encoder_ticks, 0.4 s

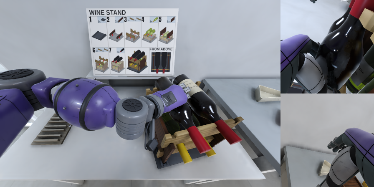R joints 118 102 -56 136 -119 90 -119, 387 -441 395, 32 -22 -92, 76 -52 39, 96, tips 15 -12 123, 21 106 124, 4 106 125, -13 107 122. L joints 110 25 -96 135 5 -62 52, 423 -128 243, 67 -27 -69, -17 85 -50, 69, tips 15 -4 124, 22 -88 125, 4 -89 125, -13 -86 122. Torso joints 426. Base. Head 0 43. Camera 171 0 513, 73 0 -68, 0 -100 0
3392,3208,1416,3599,697,3070,699,96,15,-12,123,21,106,124,4,106,125,-13,107,122,3297,2336,950,3584,2099,1343,2639,69,15,-4,124,22,-88,125,4,-89,125,-13,-86,122,426,0,0,2048,2049,2538

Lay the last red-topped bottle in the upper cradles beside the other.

3392,3208,1417,3599,697,3071,698,96,15,-12,123,21,106,124,4,106,125,-13,107,122,3305,2346,955,3594,2111,1345,2636,78,15,1,124,21,-94,125,4,-95,125,-13,-93,122,426,0,0,2048,2049,2538
